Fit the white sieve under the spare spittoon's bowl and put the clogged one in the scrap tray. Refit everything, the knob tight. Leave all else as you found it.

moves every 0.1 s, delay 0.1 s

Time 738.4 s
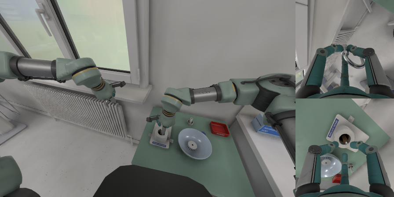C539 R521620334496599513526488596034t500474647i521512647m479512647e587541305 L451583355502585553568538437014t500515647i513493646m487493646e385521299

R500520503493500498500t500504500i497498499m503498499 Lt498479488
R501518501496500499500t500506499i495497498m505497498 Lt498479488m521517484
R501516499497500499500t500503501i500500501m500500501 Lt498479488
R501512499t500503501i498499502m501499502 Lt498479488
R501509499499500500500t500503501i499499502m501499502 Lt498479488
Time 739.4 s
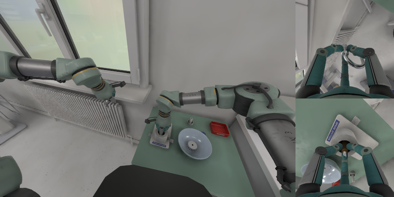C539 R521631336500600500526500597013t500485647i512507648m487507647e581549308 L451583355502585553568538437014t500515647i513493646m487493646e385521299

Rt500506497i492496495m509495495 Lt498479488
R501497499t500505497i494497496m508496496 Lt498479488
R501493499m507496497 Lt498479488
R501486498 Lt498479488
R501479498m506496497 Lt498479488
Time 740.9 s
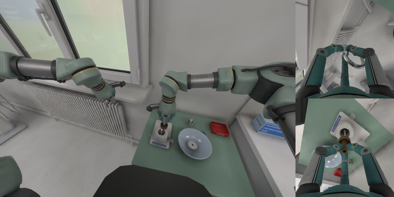C539 R524608336501600502526498597011t500486646i511506647m488507647e585533304 L451583355502585553568538437014t500515647i513493646m487493646e386521299

R562507504509500495500 Lt498478488
R565511504509500495500 Lt498478488
R566511504509500494500e543507476 Lt498478488
R566511504510500495500e542509474 Lt498478488
R566511504510500494500 Lt498478488
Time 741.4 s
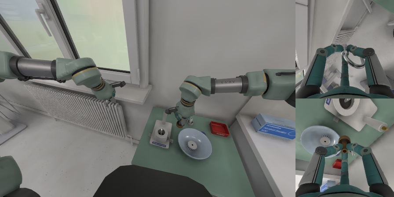C539 R550611339508599514525484595011t500486646i511506647m488507647e602532295 L451583355502585553568538437014t500515647i513493646m487493646e385521299

R566512504510500495500 Lt498478488
R566511504510500494500 Lt498478488
R566511504510500495500 Lt498478488
R566511504510500494500 Lt498478488
R566512504509500494500 Lt498478488
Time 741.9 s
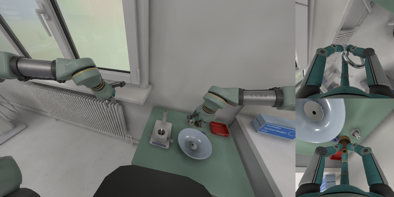C539 R578616342515595529523468592011t500486646i511506647m488507647e619536281 L451583355502585553568538437014t500515647i513493646m487493646e385521299

R566512504509501494500 Lt498478488
R566512504510500495500 Lt498478488
R563511504510500495500 Lt498478488
R558510503509500495500 Lt498478488
R545507503507500496500 Lt498478488
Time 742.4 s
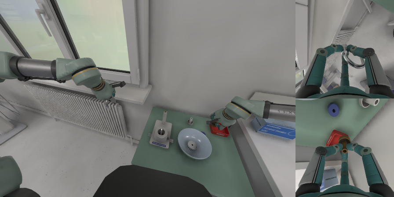C539 R607622344522588542521454586011t500486646i511506647m488507647e632542266 L451583355502585553568538437014t500515647i513493646m487493646e385521299

R532505502505500497500 Lt498478488
R518502501 Lt498478488
Lt498478488
Lt498478488
Lt498478488
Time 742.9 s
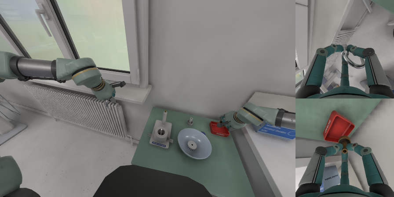C539 R621625346526584548518447583011t500486646i511506647m488507647e635546260 L451583355502585553568538437014t500515647i513493646m487493646e385521299

Lt498478488
Lt498478488
Lt498478488m521516485
Lt498478488
R498498499 Lt498478488
Lt498478488
Lt498478488
Lt498478488
Lt498478488
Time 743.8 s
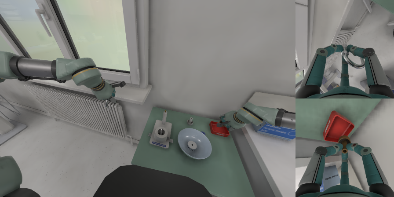C539 R621624346526584548518447583011t500486646i511506647m488507647e635546260 L451583355502585553568538437014t500515647i513493646m487493646e385521299

Lt498478488
R500499499t500504498m507497496 Lt498478488
R499502498 Lt498478488
R499507498 Lt498478488
R498514497 Lt498478488
R497519496 Lt498478488
R497522495501500500500 Lt498478488
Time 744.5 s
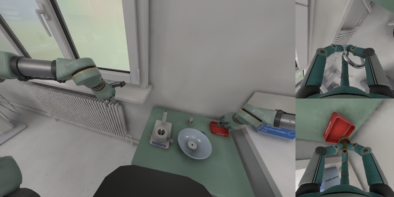C539 R621627346526584548518447583011t500486646i511506647m488507646e635547261 L451583355502585553568538437014t500515647i513493646m487493646e385521299

R497522496 Lt498478488
R498518497 Lt498478488
R498513498 Lt498478488
R499508498 Lt498478488
Rt500502499i495498497m504497498 Lt498478488
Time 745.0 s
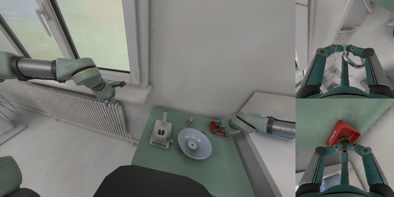C539 R620636345526584548518447583011t500486646i511506647m488507646e635552262 L451583355502585553568538437014t500515647i513493646m487493646e385521299

R500501499t500501500i499500500m501499500 Lt498478487
Rt500499500i501501500m499501500 Lt498478487
Rt500498500i502501500m498502500 Lt498478488
Rt500496500i503502500m497502500 Lt498478488
Rt500495500i506503500m496503500 Lt498478488
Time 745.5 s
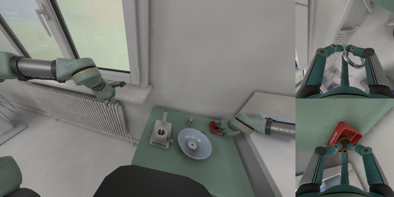C539 R620637344526584548518447582015t500484647i513507647m487508647e635553262 L451583355502585553568538437014t500515647i513493646m487493646e385521299

Rt500489500i511507500m490505500 Lt498478488
Lt498478488
Lt498478488
Rm497502500 Lt498478488
Ri501500500 Lt498478488
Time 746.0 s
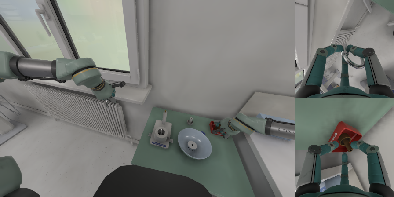C539 R620637344526584548518447583038t500473647i523514647m477513647e635553262 L451583355502585553568538437014t500515647i513493646m487493646e385521299

Lt498478488
Lt498478487
Lt498478487
Lt498478488
Lt498478488
Lt498478488
Lt498478487
R499497499 Lt498478487
R499494499 Lt498478487
R498488499 Lt498478488
R496480499500501501500 Lt498478488
R490475501501502502500 Lt498478487
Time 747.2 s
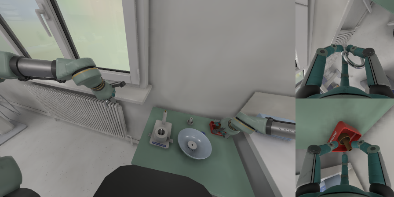C539 R619636344526584548518447583040t500472647i524514647m476514647e635553262 L451583355502585553568538437014t500515647i513493646m487493646e385521299

R478474504503503505500 Lt498478487
R464476506505504507500t500502500i499499500m501499500 Lt498478488
R451481509506505509500t500504499i494497498m505497498 Lt498478488
R442484511507506511500t500503500i497498500m503498500 Lt498478487
R437488512507507512500t500503499i495498499m504498499 Lt498478487
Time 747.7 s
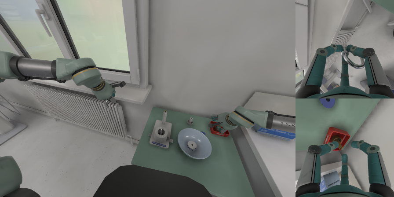C539 R609626347522583551526444579037t500474646i523513647m477513646e634549264 L451583355502585553568538437014t500515647i513493646m487493646e385521299

R437489512507507513500t500500501i500500501m499501501 Lt498478487
R441490511506506512500m500500501 Lt498478488
R449491509505505511500t500500501 Lt498478488
R463493506504504508500e485502520 Lt498478487
R476495504503503505500e489500514 Lt498478487
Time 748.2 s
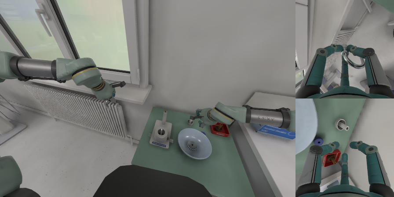C539 R583622352513581557544444570033t500475647i521512647m479512647e626550276 L451583355502585553568538437014t500515647i513493646m487493646e385521299

R488497501 Lt498478487
R495498500501500501500 Lt498478488
Lt498478488
Lt498478487
Lt498478487
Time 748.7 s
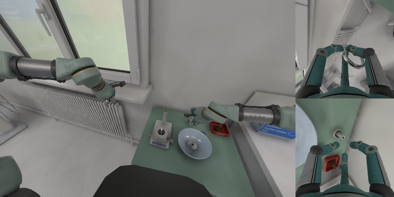C539 R576620354510580559548444567032t500476647i521512647m479512647e624550279 L451583355502585553568538437014t500515647i513493646m487493646e385521299

Lt498478487
Lt498478488
R501499499 Lt498478488
Lt498478487
R501499498 Lt498478487
R501499498 Lt498478487
Lt498478488
Lt498478488
Lt498478487
R500500500498500500500 Lt498478487
R501501502496500501500 Lt498478487
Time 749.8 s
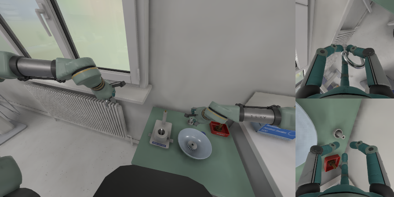C539 R577621354510580559548444568032t500476647i521512647m479512647e624550279 L451583355502585553568538437014t500515647i513493646m487493646e385521299

R501504506491500501500 Lt498478488
R501507510487500502500 Lt498478488
R501510513482500503500 Lt498478487
R502511516479500504500 Lt498478487
R502512517477500504500 Lt498478487
